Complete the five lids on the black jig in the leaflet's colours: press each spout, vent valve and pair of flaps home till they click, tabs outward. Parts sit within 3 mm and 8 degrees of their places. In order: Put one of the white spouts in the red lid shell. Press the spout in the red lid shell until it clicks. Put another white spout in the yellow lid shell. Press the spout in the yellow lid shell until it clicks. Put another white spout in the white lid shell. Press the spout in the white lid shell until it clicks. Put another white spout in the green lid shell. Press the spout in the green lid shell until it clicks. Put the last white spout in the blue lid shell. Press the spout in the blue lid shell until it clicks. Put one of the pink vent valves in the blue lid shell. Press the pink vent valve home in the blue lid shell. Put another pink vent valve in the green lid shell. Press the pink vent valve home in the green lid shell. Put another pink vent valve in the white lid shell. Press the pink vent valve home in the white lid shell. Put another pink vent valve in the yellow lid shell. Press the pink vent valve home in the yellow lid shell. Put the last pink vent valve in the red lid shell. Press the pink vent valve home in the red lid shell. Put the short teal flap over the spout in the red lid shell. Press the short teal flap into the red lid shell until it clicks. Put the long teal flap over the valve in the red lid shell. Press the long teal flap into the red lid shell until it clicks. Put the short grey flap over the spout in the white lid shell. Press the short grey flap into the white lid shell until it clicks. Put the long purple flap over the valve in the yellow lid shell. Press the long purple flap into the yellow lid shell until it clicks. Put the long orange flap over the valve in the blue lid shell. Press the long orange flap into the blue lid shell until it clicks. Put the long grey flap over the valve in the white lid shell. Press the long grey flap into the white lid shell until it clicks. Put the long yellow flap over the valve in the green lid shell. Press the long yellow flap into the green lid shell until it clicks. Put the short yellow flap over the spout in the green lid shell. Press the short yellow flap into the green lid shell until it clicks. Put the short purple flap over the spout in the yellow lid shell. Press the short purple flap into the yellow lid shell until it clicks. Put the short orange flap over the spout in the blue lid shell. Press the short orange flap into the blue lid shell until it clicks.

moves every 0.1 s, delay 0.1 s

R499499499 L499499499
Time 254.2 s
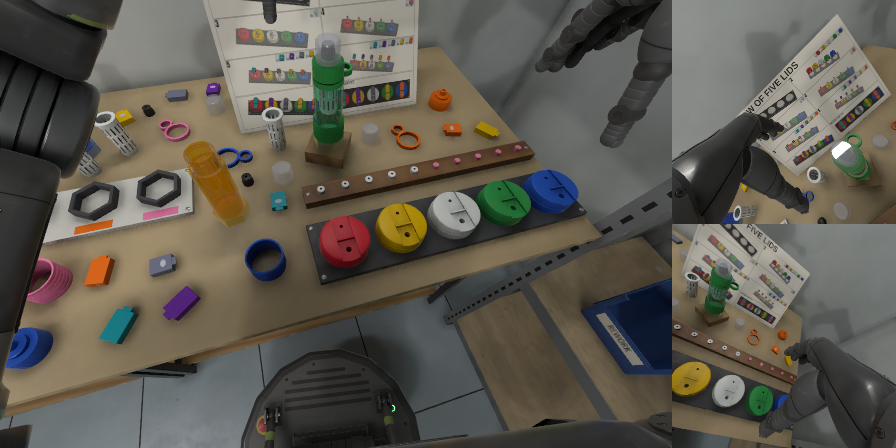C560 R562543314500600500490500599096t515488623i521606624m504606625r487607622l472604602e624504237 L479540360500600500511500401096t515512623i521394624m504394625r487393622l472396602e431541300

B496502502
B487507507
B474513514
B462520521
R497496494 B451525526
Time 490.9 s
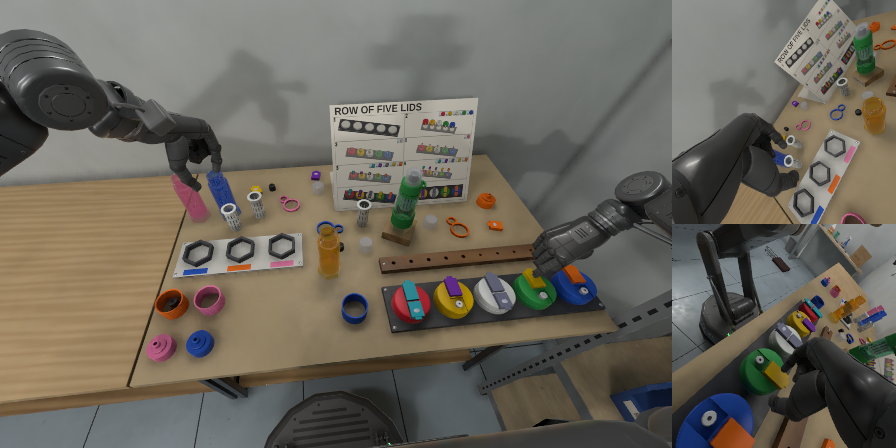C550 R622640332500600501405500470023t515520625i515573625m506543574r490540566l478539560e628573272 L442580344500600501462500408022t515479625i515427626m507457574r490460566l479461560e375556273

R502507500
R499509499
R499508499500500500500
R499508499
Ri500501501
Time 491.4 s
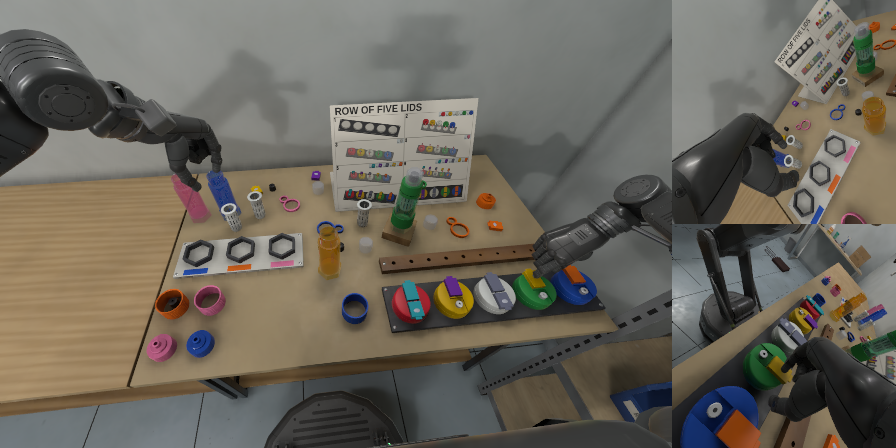C550 R624642333499600501405499470023t515520625i515572624m506543574r490540566l478539560e627574274 L442580344500600501462501408022t515479625i515427626m507457574r490460566l479461560e376556274

hold
Ri500503502
hold
R501504499i500504502
R501496499i499505501
R493487498
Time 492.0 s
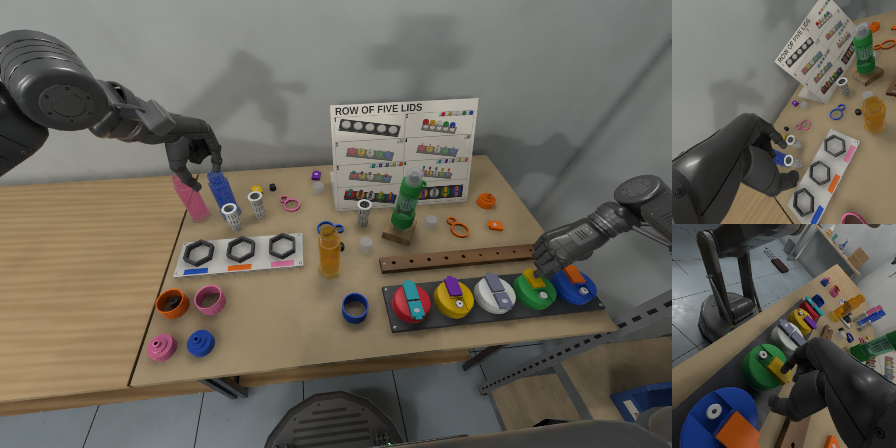C550 R624641332499600500405499470023t515520625i515573626m506543574r490540566l478539560e627574273 L442580344500600500462501408022t515479625i515427626m507457574r490460566l479461560e375556273

R479476496
R464470493i500499500
R455468490
R450469489i501498499
R450469489
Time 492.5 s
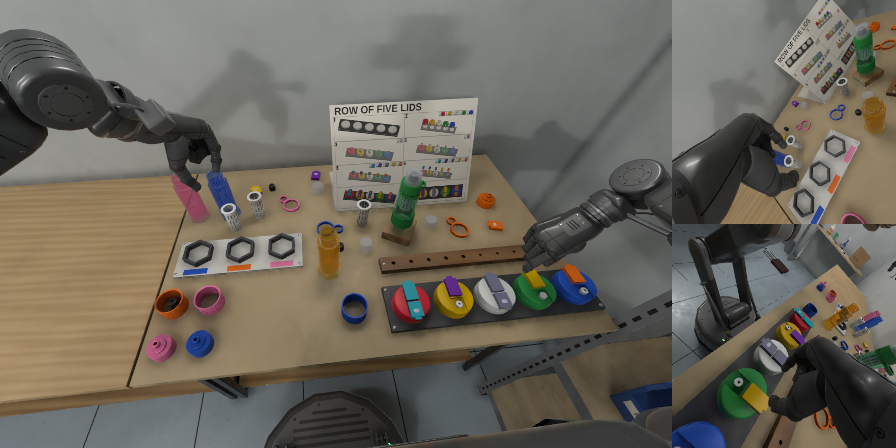C550 R606628329501600501405501470024t515520625i515574626m506543574r490540566l478539560e632567266 L442580344500600500462500408022t515479625i515427626m507457574r490460566l479461560e375556273

R450470490
R450470491
R449470491
R449469490
R453472490e498500507
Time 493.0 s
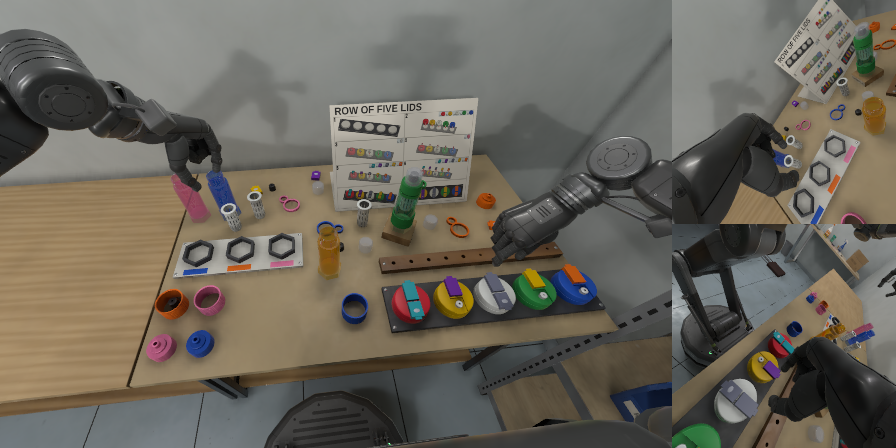C550 R581614324501600501405501470024t515520625i516574625m506543574r490540566l478539560e632564265 L442580344500600500462500408022t515479625i515427626m507457574r490460566l479461560e375556273

R458475491e497499510
R467480493e496501511
R477486495
R486492497
R494496499
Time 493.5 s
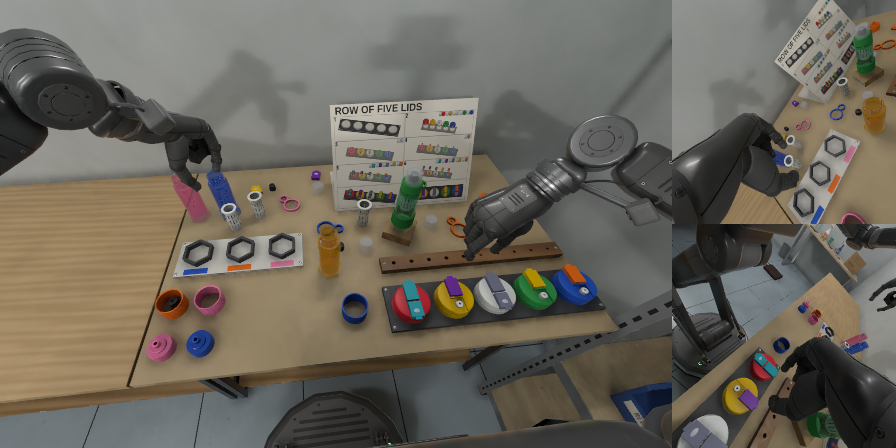C550 R566605321501600500405501470024t515520625i516574625m506543574r490540566l478539560e631564269 L442580344500600500462500408022t515479625i515427626m507457574r490460566l479461560e375556273

hold
hold
R500499499
hold
hold
R500500499
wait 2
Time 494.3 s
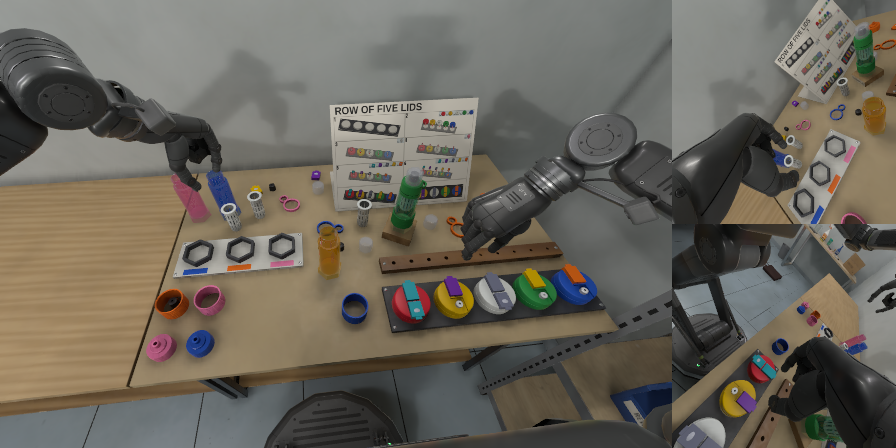C550 R566605321500600500405500470024t515520625i516574625m506543574r490540566l478539560e631565269 L442580344500600500462500408022t515479625i515427626m507457574r490460566l479461560e375556273

hold
B501503504
B502512515
B504525532
B506538549
B507549562
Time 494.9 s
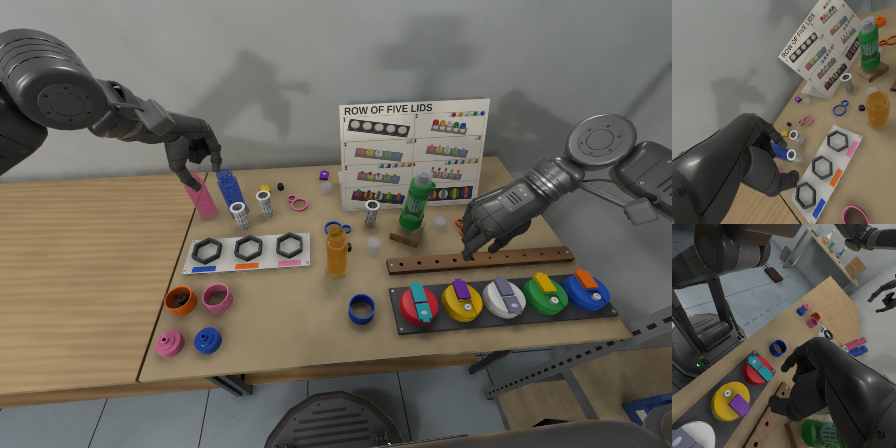C550 R565605321500600500405500470024t515520625i516574625m506543574r490540566l478539560e628565270 L441579344499600501462500408022t515479625i515427626m507457574r490460566l479461560e372556273

B507556570
B507557572
B507555570
B507550563
B506541552
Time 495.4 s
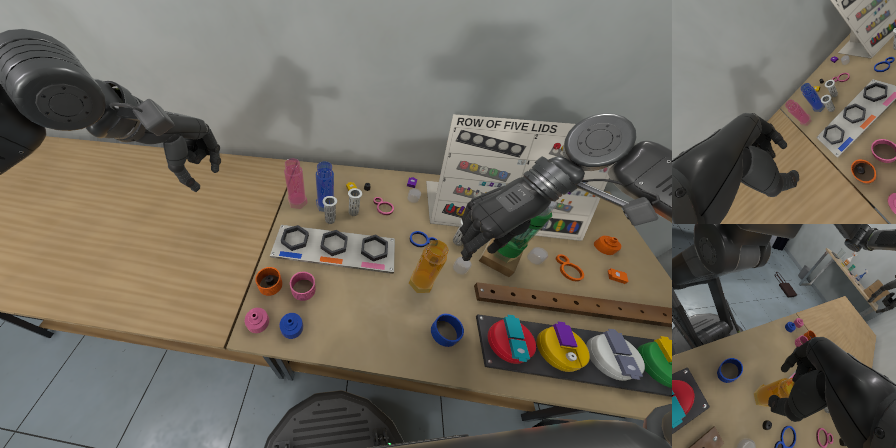C550 R566605321500600500405500470024t515520625i516574625m506543574r490540566l478539560e629564271 L443580344500600500462501408022t515479625i515427626m507457574r490460566l479461560e373556270

B504529538
B502516521
B503508511
B507510517
B514521533
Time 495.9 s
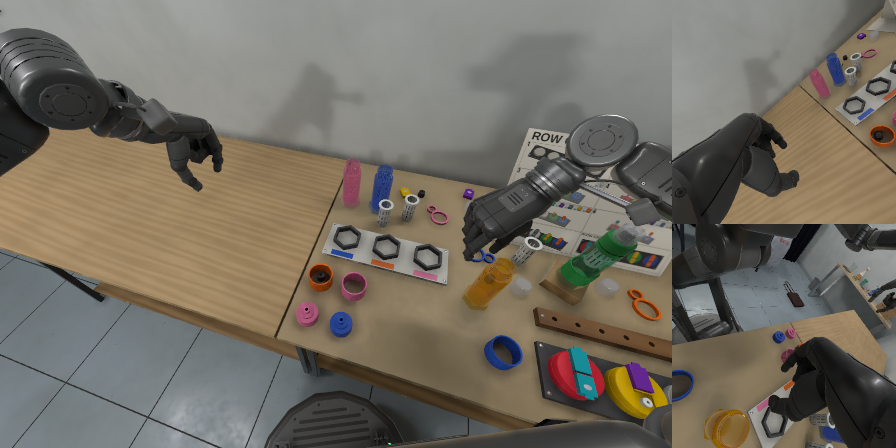C550 R567605321500600500405500470024t515520625i516574625m506543574r490540566l478539560e630564271 L443579344500600501462501408022t515479625i515427626m507457574r490460566l479461560e375556274

B521533550
B526543562
B529549571
B529551573
B528549571
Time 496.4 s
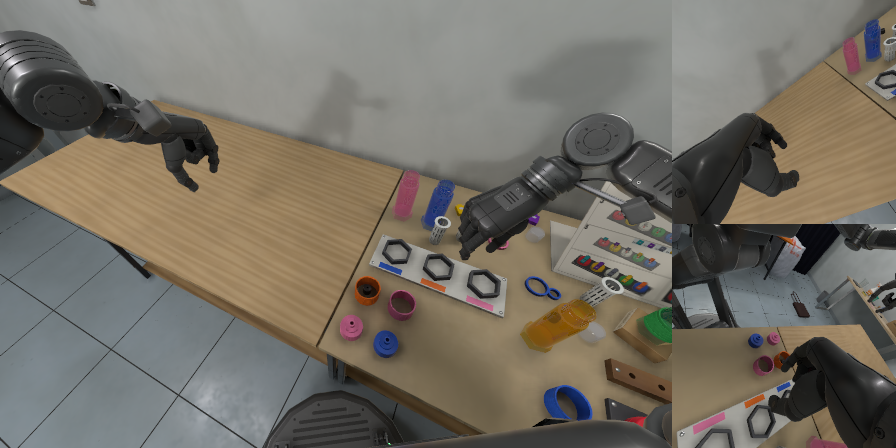C550 R565605321500600500405500470024t515520625i516574625m506543574r490540566l478539560e627565274 L441580344500600500462500408022t515479625i515427626m507457574r490460566l479461560e371556270

B525542563
B521534551
B514524536
B507512519
hold
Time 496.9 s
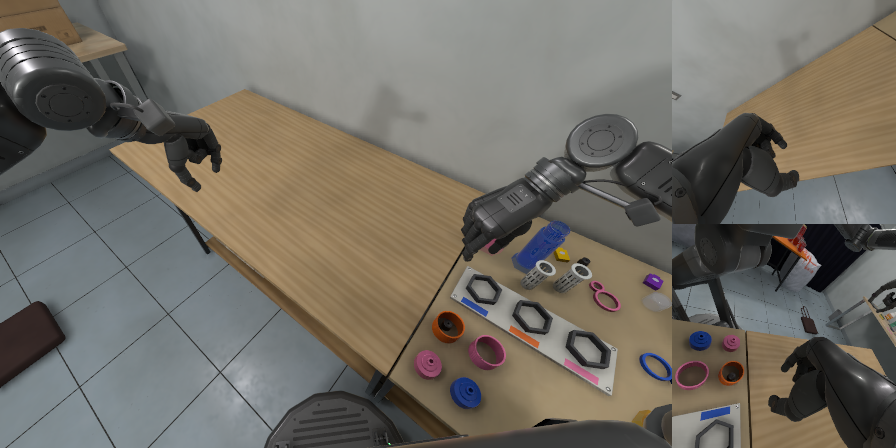C550 R567605320501600500405501470024t515520625i516574625m506543574r490540566l478539560e632564268 L443580343501600500462501408022t515479625i515427626m507457574r490460566l479461560e376556272

hold
hold
hold
hold
hold
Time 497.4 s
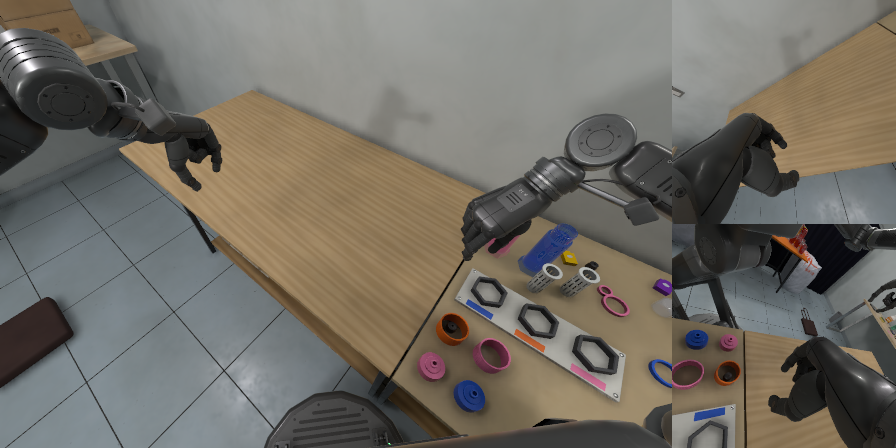C550 R566605321500600500405500470024t515520625i516574625m506543574r490540566l478539560e630565270 L442579344500600501462500408022t515479625i515427626m507457574r490460566l479461560e375556273

hold
hold
R508500502501502500500
R517500507502503501500
R530501514503506501500
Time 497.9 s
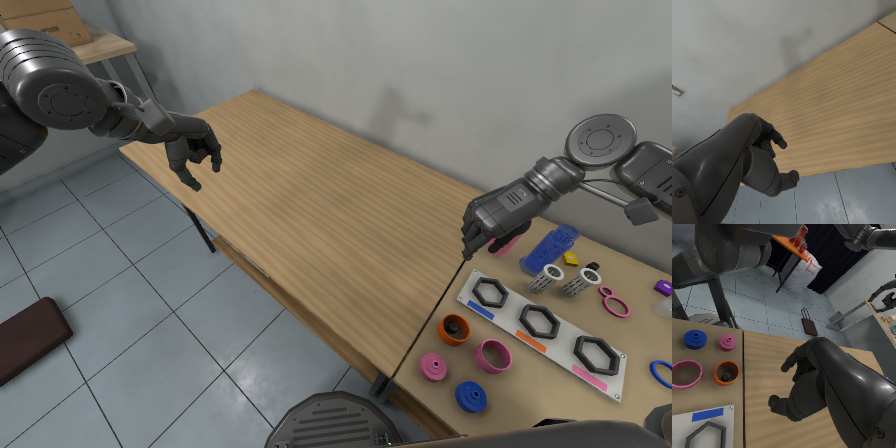C550 R568605322500600501404501471024t515520625i516574625m506543574r490540566l478539560e631564268 L442580344500600500462500408022t515479625i515427626m507457574r490460566l479461560e375556273

R540502519504508501500
R549502522505510501500
R551502523506510501500
R551502523506510500500
R551502523506511500500
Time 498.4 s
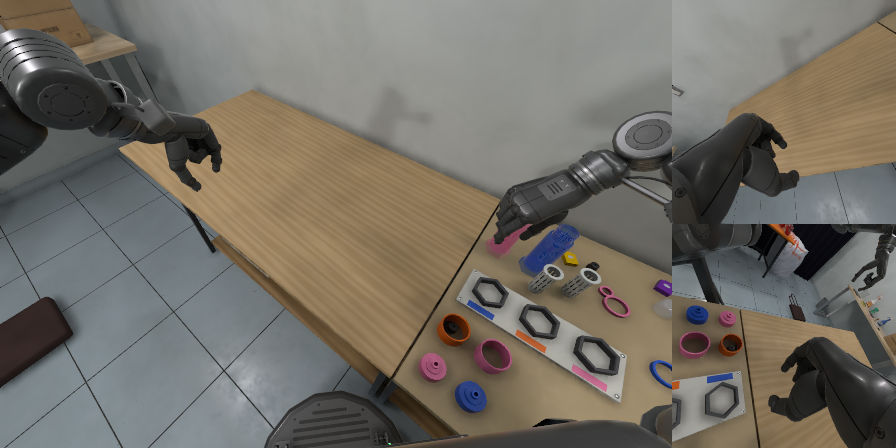C550 R590606333498600509401500486024t515520625i516574625m506543574r490540566l478539560e634559262 L442579344500600501462501408022t515479625i515427626m507457574r490460566l479461560e375556273

R550502523506511500500
R550503522506511500500
R551503521507511499500
R551504519508513499500
R552505515509515498500
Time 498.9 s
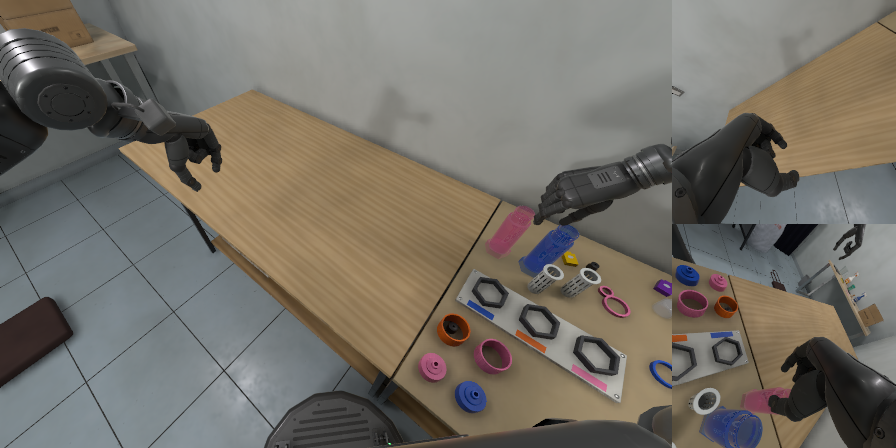C550 R616608345501598520400500506024t515520625i516574625m506543574r490540566l478539560e634560262 L442580344500600501462500408022t515479625i515427626m507457574r490460566l479461560e375556273

R552506511509517498500
R553508507510518497500
R551511505510519496500
R547522503509518496500
R538534502508515497500
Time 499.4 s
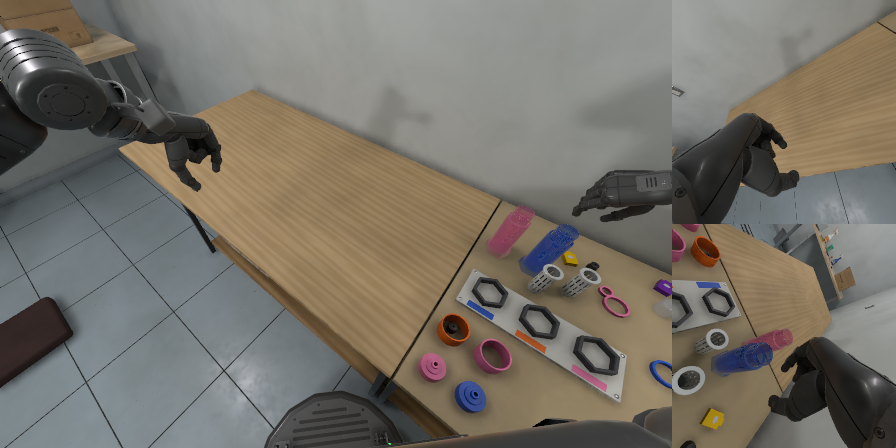C550 R646615351514593534408500538024t515520625i516574625m506543574r490540566l478539560e635558258 L442579344500600501462501408022t515479625i515427626m507457574r490460566l479461560e375556273

R524546502505510497500
R511551501503505498500
R502550500e495521512
R499542500
R498529500
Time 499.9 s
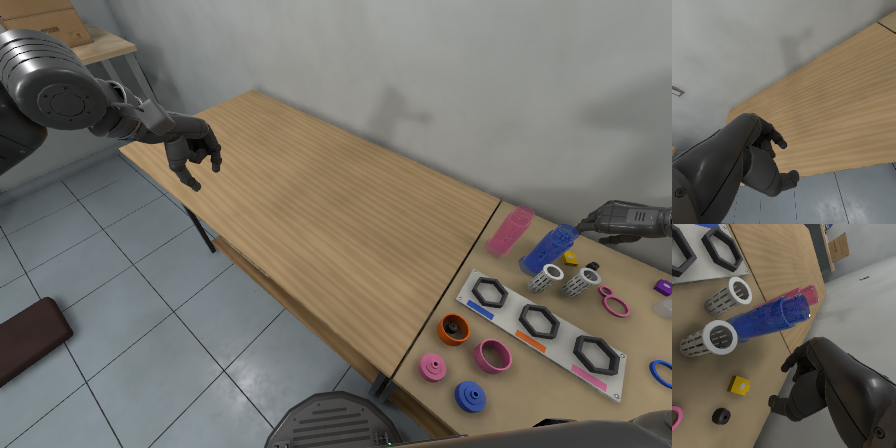C550 R653637351519591537412500547024t515520625i516574625m506543574r490540566l478539560e632566262 L442579344500600500462500408022t515479625i515427626m507457574r490460566l479461560e375556273

R498519499
R499509499
hold
hold
hold
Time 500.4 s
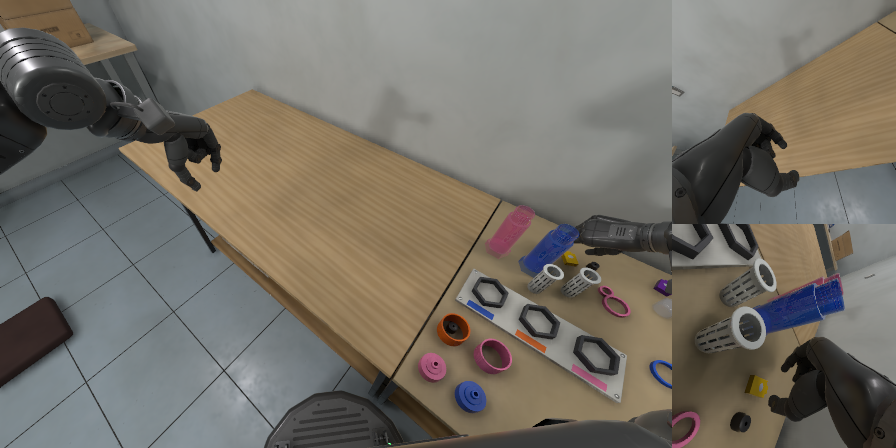C550 R653644351520591537412500547024t515520625i516574625m506543574r490540566l478539560e631570263 L442579344500600501462500408022t515479625i515427626m507457574r490460566l479461560e375556273

hold
hold
R498498500
hold
hold
R499498500
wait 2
R501504498
R502511496500499500500
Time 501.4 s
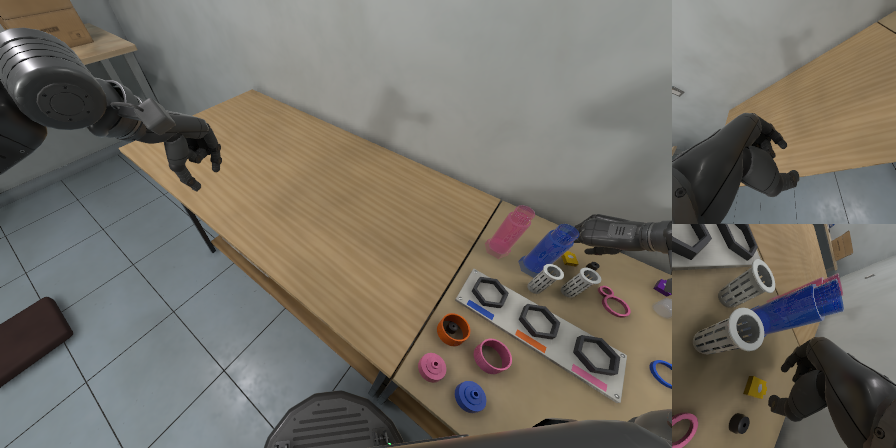C550 R653644351520591537412500547024t515520625i516574625m506543574r490540566l478539560e631570263 L442579344500600500462500408022t515479625i515427626m507457574r490460566l479461560e375556273

R503518495
R504521496500499500500
R502519497500499500500
R500513499
R499505499
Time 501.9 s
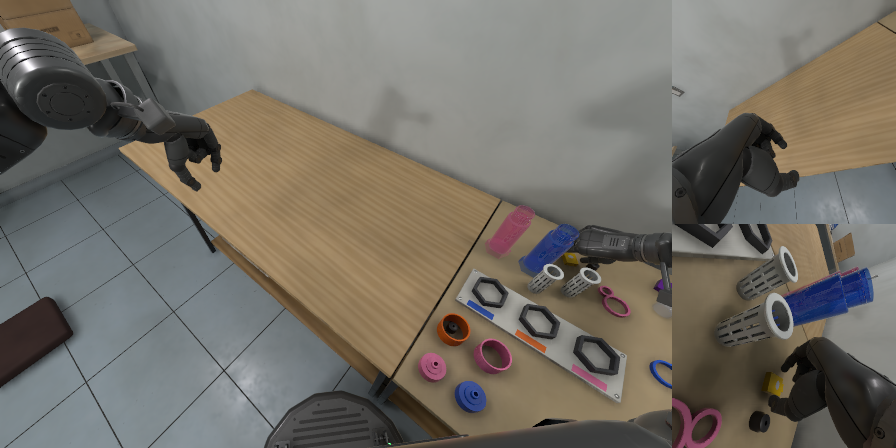C550 R655653350519591538411499545024t515520625i516574625m506543574r490540566l478539560e628577267 L442579344500600500462500408022t515479625i515427626m507457574r490460566l479461560e375556273

R499501499
Ri499500500
Rt500503500i499498500
Rt500505500i499496500
Ri500496500
